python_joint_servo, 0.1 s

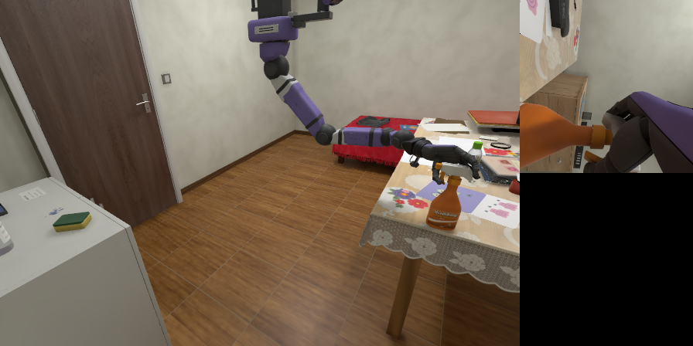R joints 3 34 68 43 -15 -67, 690 -253 184, 18 -90 -39, 94 4 34, 74, tips 16 6 124, 21 96 121, 4 93 124, -12 96 120, -28 95 102. Torso joints 209. Base. Camera 478 -1123 562, -43 80 -43, 89 44 -6
arm.servo_j([0.050, 0.586, 1.189, 0.748, -0.260, -1.175])
arm.gripper.move(0.074)
arm.move_thumb(0.016, 0.006, 0.124)
arm.move_index(0.021, 0.096, 0.121)
arm.move_middle(0.004, 0.093, 0.124)
arm.move_ring(-0.012, 0.096, 0.120)
arm.move_little(-0.028, 0.095, 0.102)
torso.move(0.209)
base.move(0.000, 0.000, 0.000)

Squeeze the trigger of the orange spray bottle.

arm.servo_j([0.049, 0.590, 1.176, 0.743, -0.242, -1.149])
arm.gripper.move(0.058)
arm.move_thumb(0.015, 0.032, 0.120)
arm.move_index(0.021, 0.076, 0.123)
arm.move_middle(0.004, 0.088, 0.123)
arm.move_ring(-0.012, 0.092, 0.120)
arm.move_little(-0.028, 0.093, 0.103)
